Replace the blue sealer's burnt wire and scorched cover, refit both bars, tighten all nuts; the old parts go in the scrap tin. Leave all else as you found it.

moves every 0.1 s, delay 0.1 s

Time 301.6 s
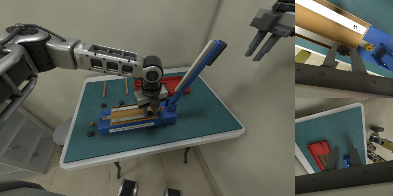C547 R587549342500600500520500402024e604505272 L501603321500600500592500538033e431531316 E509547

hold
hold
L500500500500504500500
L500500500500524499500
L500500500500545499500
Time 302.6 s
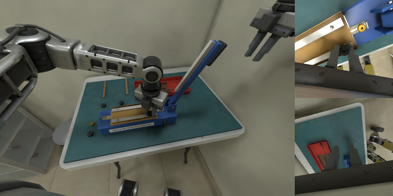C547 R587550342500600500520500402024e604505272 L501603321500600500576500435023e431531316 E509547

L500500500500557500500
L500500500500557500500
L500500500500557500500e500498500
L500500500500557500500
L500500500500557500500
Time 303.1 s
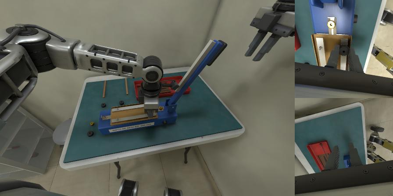C547 R587550342500600500520500402024e604505272 L501603321500600500479500402023e431531316 E509547

L500500500500557500500e501498500
L500500501500557500500
L500500501500557500500
L500500501500557500500
L500500501500557500500e501497500
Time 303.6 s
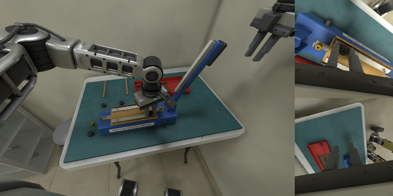C547 R587550342500600500519500402024e604505272 L501603321500600500404500471023e431532316 E509547

L500500501500557500500
L500500501500557500500
L500500500500557500500
L500500500500557500500e500498500
L500500500500553500500
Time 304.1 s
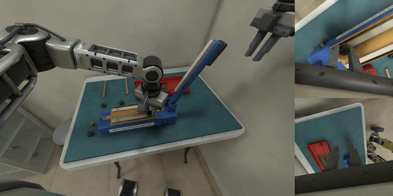C547 R587549342500600500520500402024e604504272 L501603321500600500429500570022e431531316 E509547

L500500500500534500500
hold
hold
hold
L500500500500500500511
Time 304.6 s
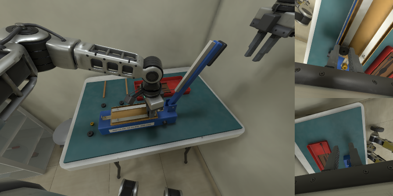C547 R587550342500600500520500402024e604505272 L501603321500600500462500593022e431531316 E509547

hold
hold
hold
L500500500500487500500
L500500500500465500500
L500500500500449500500e501498500
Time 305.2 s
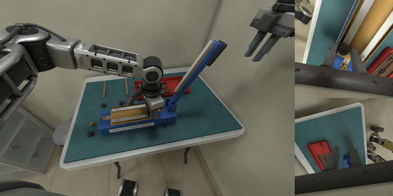C547 R587550342500600500520500402024e604505272 L501603321500600500449500586033e431532316 E509547

L500500500500444500500
L500500500500443500500
L500500500500443500500
L500500500500443500500e501497500
L500500500500443500500
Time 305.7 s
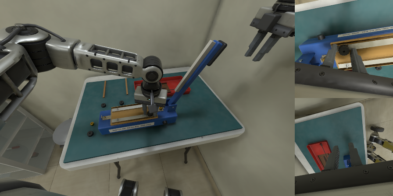C547 R587549342500600500519500402024e604505272 L501603321500600500400500499033e431531316 E509547

L500500500500443500500
L500501500500443500500
L500500500500443501500e500499500
L500500500500443500500
L500500500500443500500
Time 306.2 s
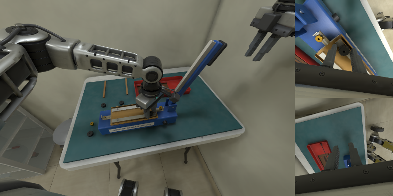C547 R587549342500600500519500402024e604504272 L501602321500600500453500412033e431531316 E509547

L499500500500443500500e499500500
L500500500500443500500
L500500500500443500500e500499500
L500500500500443500500
L500500500500443500500
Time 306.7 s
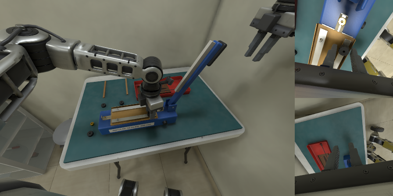C547 R587550342500600500520500402024e604505272 L501603321500600500555500417033e431531316 E509547

L500500500500443500500e500500500
L500500500500443500500
L501500500500443500500e499499500
L500500500500443499500
L500500500500456499500
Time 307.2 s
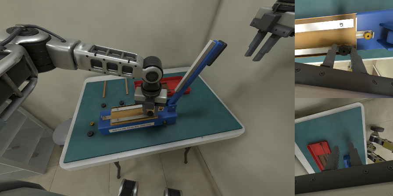C547 R587550342500600500520500402024e604505272 L501603321500600500600500509033e431532316 E509547

L500500500500478500500
hold
hold
hold
L500500500500500500467
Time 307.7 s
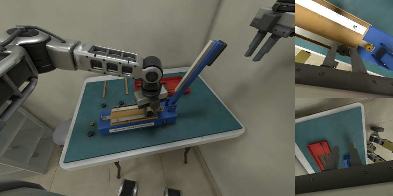C547 R587550342500600500520500402024e604505272 L501603321500600500593500538033e431532316 E509547

hold
hold
hold
L500500500500513500500
L500500500500536500500e501497500
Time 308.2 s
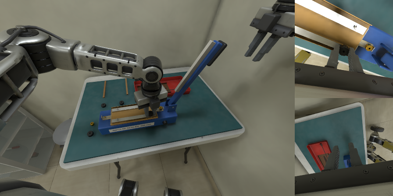C547 R587550342500600500520500402024e604505272 L501603321500600500595500531022e431532316 E509547

L500500500500552500500
L500500500500556500500
L500500500500557500500e501499500
L500500500500557500500
L500500500500557500500
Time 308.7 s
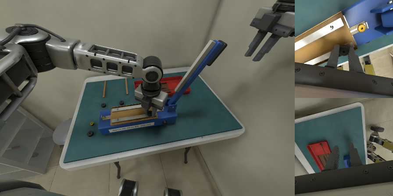C547 R587549342500600500519500402024e604505272 L501603321500600500576500435022e431531316 E509547

L500500500500557500500e500499500
L500500500500557500500
L499500500500557500500
L499500500500557500500e502497500
L499500500500557500500
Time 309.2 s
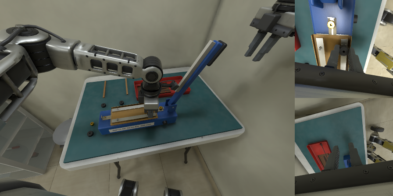C547 R587550342500600500520500402024e604505272 L501603321500600500479500402022e431531316 E509547

L499500500500557500500
L499500500500557500500
L500500501500557500500e500497500
L500500501500557500500
L500500501501557500500
